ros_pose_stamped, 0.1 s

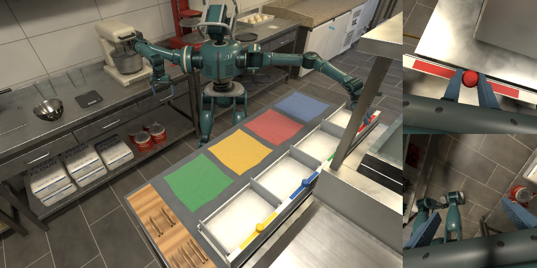R 310 -325 183, 0 0 -100, 0 -100 0, 110. L 374 815 77, 34 48 -81, 82 -57 0, 27. Base. Camera 1446 193 876, -73 -20 -65, -19 98 -9
right_pose: {position: {x: 0.3104, y: -0.3246, z: 0.1829}, orientation: {x: -1.000, y: 0.000, z: -0.001, w: 0.001}}
right_gripper: {position: 0.1100}
left_pose: {position: {x: 0.3741, y: 0.8154, z: 0.0767}, orientation: {x: -0.844, y: -0.440, z: -0.274, w: 0.142}}
left_gripper: {position: 0.0270}
base: {forward: 0.0000, left: 0.0000, turn_left: 0.000}

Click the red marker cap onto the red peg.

right_pose: {position: {x: 0.3118, y: -0.3226, z: 0.1835}, orientation: {x: -1.000, y: 0.000, z: 0.000, w: 0.000}}
left_pose: {position: {x: 0.3742, y: 0.8155, z: 0.0628}, orientation: {x: -0.846, y: -0.440, z: -0.267, w: 0.139}}
left_gripper: {position: 0.0002}
base: {forward: 0.0002, left: -0.0002, turn_left: 0.000}
